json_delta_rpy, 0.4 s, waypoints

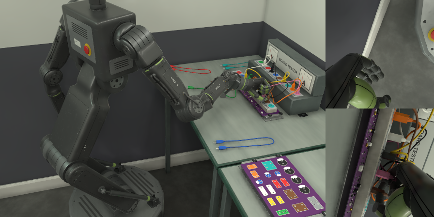R 584 -453 856, 23 -86 -45, 97 24 3, 0, tips 18 38 106, 18 59 110, 6 45 63, -10 43 56, -22 42 51. L -161 304 439, -69 -32 -65, -40 -59 71, 36, tips 15 -21 124, 21 -72 126, 4 -73 125, -12 -73 122, -27 -75 109. Base. Camera -602 -1142 1668, 53 64 -55, 77 -64 -1

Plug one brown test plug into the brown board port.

{"right": {"position": {"x": 0.1, "y": 0.0, "z": -0.2}, "rotation": {"roll": -0.5, "pitch": 0.2, "yaw": 0.1}, "grip": 0.13, "thumb": {"thumb_x": -0.5, "thumb_y": -12.3, "thumb_z": 1.9}, "index": {"index_x": -0.9, "index_y": 8.2, "index_z": -2.2}, "middle": {"middle_x": 0.2, "middle_y": -3.4, "middle_z": 11.0}, "ring": {"ring_x": 0.1, "ring_y": -2.6, "ring_z": 9.8}, "little": {"little_x": 0.8, "little_y": -2.0, "little_z": 5.5}}, "left": {"position": {"x": 0.4, "y": -0.1, "z": 0.1}, "rotation": {"roll": -0.4, "pitch": 0.0, "yaw": -0.2}, "thumb": {"thumb_x": -0.1, "thumb_y": -0.1, "thumb_z": 0.0}, "index": {"index_x": 0.0, "index_y": 0.0, "index_z": -0.2}, "middle": {"middle_x": 0.0, "middle_y": -0.1, "middle_z": 0.2}, "ring": {"ring_x": 0.0, "ring_y": 0.1, "ring_z": 0.0}, "little": {"little_x": 0.0, "little_y": -0.6, "little_z": 0.3}}, "base": {"forward": 0.1, "left": 0.2, "turn_left": 0.0}}
